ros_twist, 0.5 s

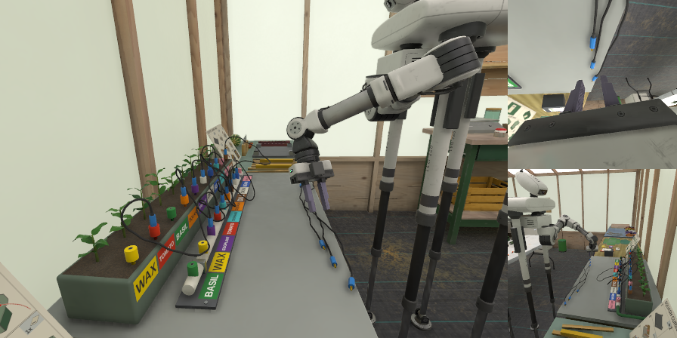R 514 350 123, -19 48 -85, -93 -37 0, 30. Base. Camera 630 975 413, 9 -96 -28, -100 -8 -2

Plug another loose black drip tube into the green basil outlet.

twist: {linear: {x: -0.021, y: -0.012, z: -0.131}, angular: {x: 0.36, y: 0.08, z: -0.50}}
gripper: {position: 0.044}
cmd_vel: {linear: {x: 0.000, y: 0.000}, angular: {z: 0.000}}
